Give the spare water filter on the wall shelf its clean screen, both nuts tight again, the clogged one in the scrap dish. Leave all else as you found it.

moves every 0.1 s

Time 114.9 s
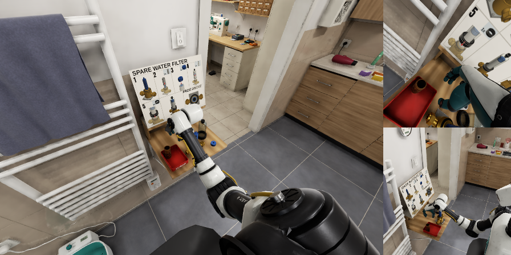C544 R482641384500600500432500574046t515516624i524577626m507578625r490541565l479539560e531624303 E465543

R535499539500488500500
R534502537500489500500
R530505532500490500500
R525508526501491501500
R516508517501493501500
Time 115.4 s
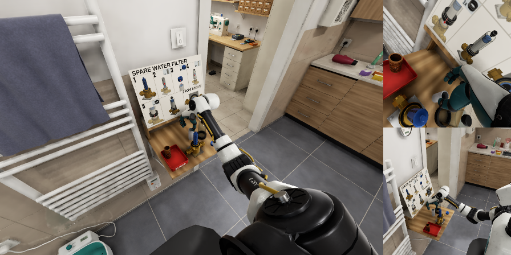C544 R498643402501600499419501559046t515516624i524577626m507578625r490540566l479539560e543613317 E465543

R509506509501496500500
R503504502
R501501499500499500500
R500500499
hold
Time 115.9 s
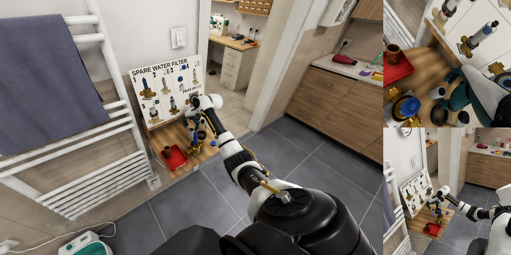C544 R502646406500600500416500554046t515516624i524577626m507578625r490540566l479539560e543610319 E465543

hold
hold
R500500499501500499500
R500503499
R500508500
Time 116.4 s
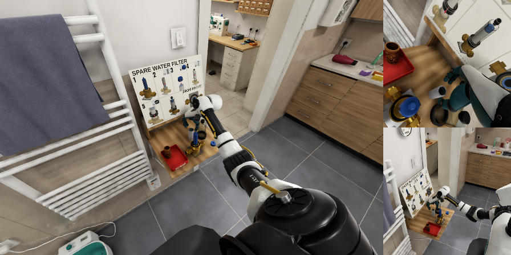C544 R502647407501600500416500554046t515516624i524577626m507578625r490540566l479539560e543611319 E465543

R500512500
R500513500
R500513499t500505500i500495500m500495500
R500509498
R500505498t500505500i500494500
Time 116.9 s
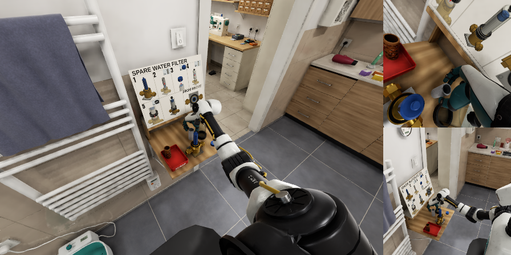C544 R502654407501600500416500554038t515520625i524573626m507573625r490540566l479539560e542612318 E465543

Rt500504500i500494500m500495500
Rt500504500i500494500
Rt500504500i500494500m500495500
Rt500505500i500494500m500495500
Rt500505500i500496500m500495500
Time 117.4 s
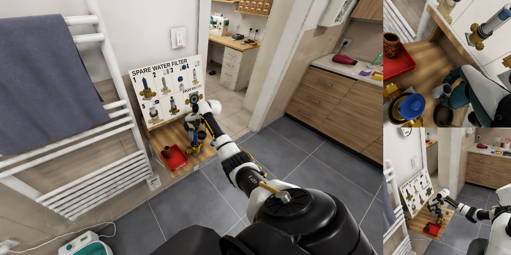C544 R502654407501600500416500554027t515524625i525566626m507567625r490540566l479539560e542612318 E465543

R500496499t500500499i499499499m500495500
R500493499t500500499i499500499m500498500
R500486499500501500500t500508498i499494499r500500499
R500477498500502500500t501514498i499492499m499498499r500500497l500500497
R500467498500504500500t501514498m499497499
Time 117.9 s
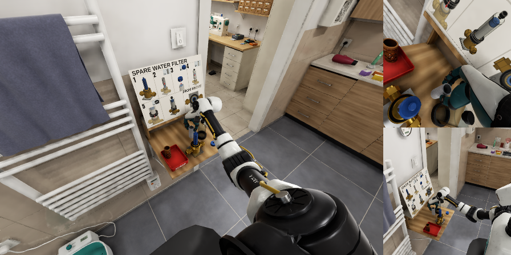C544 R502648407501600500417500556025t515525624i524565626m506565626r490540564l479539558e542611319 E465543

R499457498500507500500t501512498m500496498r500500497
R499450498500509500500r500500497l501501498
R500447497500510500500t501512497i499491497r500500497l501501498
R502449492500511500500t501513497m499495498r500500497l501501498
R503454485499511500500t502515496i499490497m499494498r500500497l500500498
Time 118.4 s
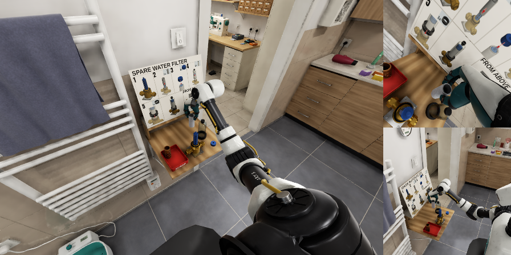C544 R503625405500600501427500569024t514526625i524565626m506565625r490540560l479540555e545608321 E465543

R505463475499511500500t502516496l500500498
R508472465500511500500r500501497l500500498
R509482459500510500500l500500498
R509489460500509500500l500501498
R507494467499506500500
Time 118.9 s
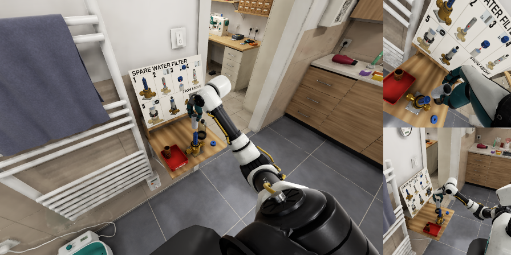C544 R506614389500600501441499580024t514526625i525565626m506565625r491541557l479541552e557611315 E465543

R504497477499504500500r499501499
R501499487499502500500
R500499494t503513497i498492498m500495498r499502499
Rt502511497m500496498
hold
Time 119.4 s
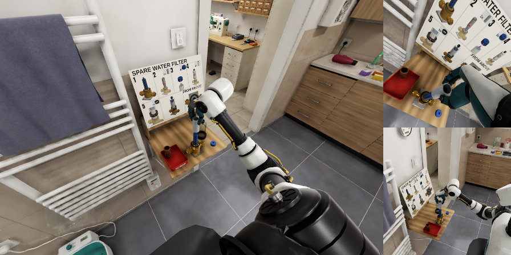C544 R508614384500600500443500582024t515526625i524565626m506565625r490542556l478541551e563611313 E465543

R499499499
Rm500497499
hold
R499499499
R500502499
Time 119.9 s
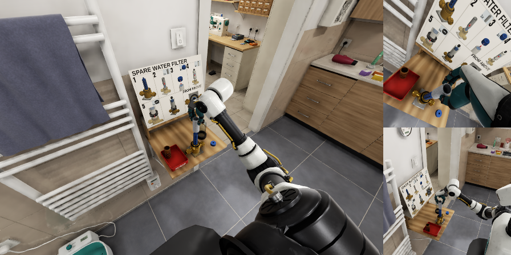C544 R507615384500600500443500582024t515525624i524565626m506565625r490543556l478541551e562611313 E465543

R500505499500501501500
R500508499
R500509499
R499510499
R499509499
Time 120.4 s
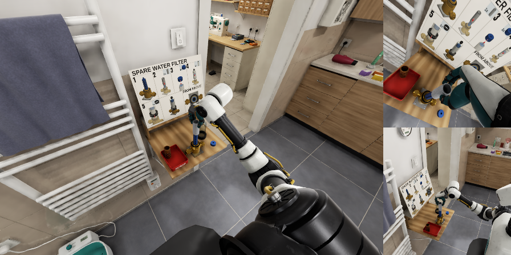C544 R508620384499600500443500582024t515525624i524565626m506565625r490543556l478541551e563613310 E465543

R499509499
R500510499
R499513499
R499516499
R499520499
